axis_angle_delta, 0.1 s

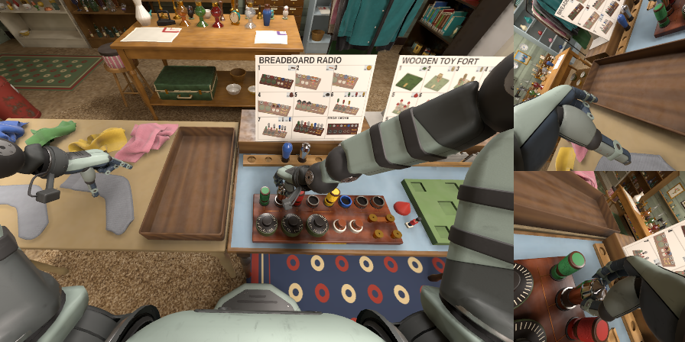R 444 -69 873, 0 0 -100, 87 50 0, 30, tips 13 18 104, 19 61 105, 3 60 104, -8 36 47. L 401 388 975, 0 0 -100, -86 50 -1, 61, tips 12 11 103, 13 -89 104, 5 -36 62, -9 -34 55. Base. Camera 123 14 1397, 60 0 -80, 2 -100 1

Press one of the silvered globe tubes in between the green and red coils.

right position: 0.1 -0.2 0.1; rotation: -0.61 0.79 -0.09 0.8; gripper: 1.5; thumb: 0.4 3.6 -1.5; index: -0.2 -2.0 -0.6; middle: 0.1 -1.8 -0.7; ring: 0.0 0.0 0.0
left position: 0.2 0.0 0.0; rotation: 0.12 0.99 0.07 0.1; gripper: 6.1; thumb: 0.0 0.0 0.0; index: 0.0 -0.1 0.0; middle: 0.0 0.0 0.0; ring: 0.0 0.0 0.0
base: 0.0 0.0 0.0
